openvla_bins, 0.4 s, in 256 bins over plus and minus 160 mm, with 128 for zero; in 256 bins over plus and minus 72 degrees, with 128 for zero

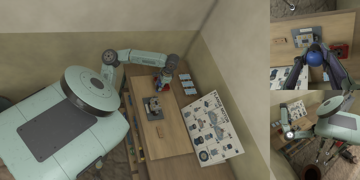R 158 -26 1367, -19 52 84, -10 -86 51, 31. Base. Camera 1341, 19 -52 -83

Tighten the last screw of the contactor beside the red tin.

129 126 124 128 127 127 46 128 128 128
